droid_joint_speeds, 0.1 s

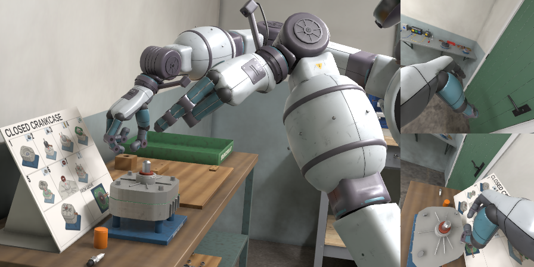R joints 130 28 -105 92 98 -44 6, 785 73 1048, 0 0 -100, 54 84 0, 10, tips 24 37 133, 26 79 135, 9 55 93. L joints 36 56 33 139 25 -115 108, 532 589 1232, 79 5 -61, 9 -100 4, 68, tips 21 2 153, 21 -118 155, 9 -54 93. Torso joints 442. Base. Camera 272 1553 1380, 21 -96 -17, -97 -23 7

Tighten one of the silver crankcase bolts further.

[-0.23, 0.05, 0.30, -0.17, 0.40, -0.25, -1.07, 0.92, 0.000, 0.000, 0.000, 0.000, 0.000, 0.000, 0.000, 0.000, 0.000, 0.00, 0.00, 0.01, 0.00, 0.00, 0.00, -0.01, 0.43, 0.000, 0.000, 0.000, 0.000, 0.000, 0.000, 0.000, 0.000, 0.000, -0.001, 0.000, 0.000, 0.00]
